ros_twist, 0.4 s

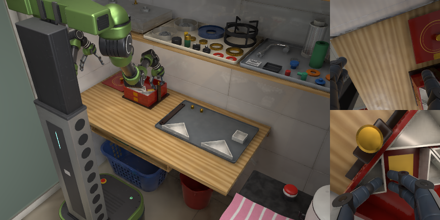R 624 -21 86, -11 8 -99, -70 70 13, 8, tips 0 -13 144, 12 12 146, -12 12 146. L 402 344 237, 0 0 -100, 91 -41 0, 126, tips 0 75 145, 12 -74 147, -12 -74 147. Base. Camera -796 -1097 1183, 66 47 -59, 57 -82 -1

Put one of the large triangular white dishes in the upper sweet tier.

right_twist: {linear: {x: 0.000, y: -0.003, z: 0.074}, angular: {x: 0.00, y: 0.00, z: -0.02}}
right_gripper: {position: 0.012}
right_thumb: {thumb_x: 0.000, thumb_y: 0.000, thumb_z: 0.000}
right_index: {index_x: 0.000, index_y: 0.000, index_z: 0.000}
right_middle: {middle_x: 0.000, middle_y: 0.003, middle_z: 0.000}
left_twist: {linear: {x: 0.000, y: 0.000, z: 0.000}, angular: {x: 0.00, y: 0.00, z: 0.00}}
left_gripper: {position: 0.126}
left_thumb: {thumb_x: 0.000, thumb_y: 0.000, thumb_z: 0.000}
left_index: {index_x: 0.000, index_y: 0.000, index_z: 0.000}
left_middle: {middle_x: 0.000, middle_y: 0.000, middle_z: 0.000}
cmd_vel: {linear: {x: 0.000, y: 0.000}, angular: {z: 0.000}}
